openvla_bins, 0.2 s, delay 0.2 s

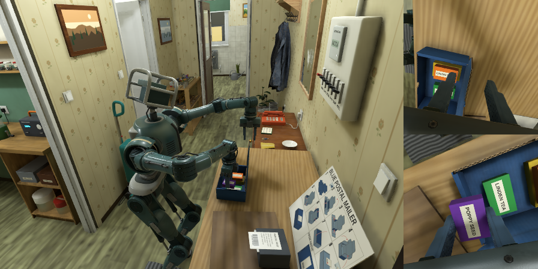R 138 243 1168, 5 90 44, 36 -43 83, 44. L 275 19 1327, 4 93 36, 97 5 -24, 44. Base. Camera 856, -7 -89 -44

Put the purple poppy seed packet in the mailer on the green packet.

136 139 146 127 123 125 98 128 128 128 128 128 128 102 128 128 128
